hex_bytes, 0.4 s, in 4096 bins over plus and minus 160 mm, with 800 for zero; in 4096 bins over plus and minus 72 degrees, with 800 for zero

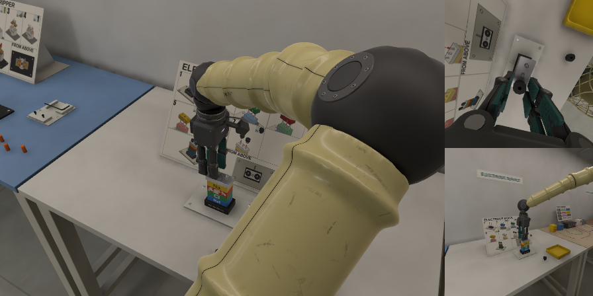R -21 601 652, 0 100 0, -44 0 -90, 29. Base. Camera 744, 0 64 77, 100 -1 0

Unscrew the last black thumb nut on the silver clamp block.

80380080080680978BFF0800800800
